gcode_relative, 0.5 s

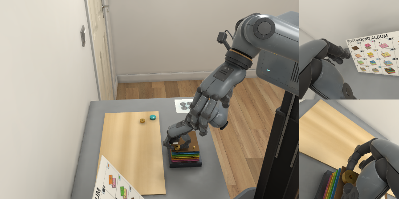R 452 -222 939, 0 1 -100, 70 -72 -1, 11, tips 15 26 109, 25 63 109, 6 45 63, -14 42 56. L 604 61 1367, 0 0 -100, -100 0 0, 96, tips 17 13 122, 29 -106 123, 6 -107 125, -18 -107 121. Base. Camera 1103 477 1858, -49 -66 -58, -79 61 -3

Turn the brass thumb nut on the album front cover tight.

T1 G91 G1 X3.8 Y2.5 Z-0.8 A-0.3 B-0.5 C59.7 S19.2
T1 M100 (thumb) 0.0 -5.0 -0.2
T1 M100 (index) 0.3 6.5 -0.4
T1 M100 (middle) 0.0 0.0 1.1
T1 M100 (ring) -0.1 0.0 1.1
